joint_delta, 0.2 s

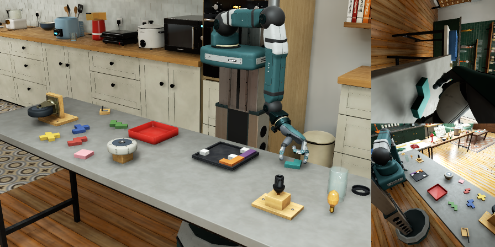R joints -68 75 105 -54 -57, 287 498 881, 64 23 -73, -34 94 0, 49, tips 15 3 124, 15 90 125, 6 44 74. Torso joints 864. Base. Camera 1722 1195 1561, -71 -62 -33, -66 76 -1

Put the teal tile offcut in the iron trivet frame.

R500517485498500489t500510500i501489500m500500500 B500500500
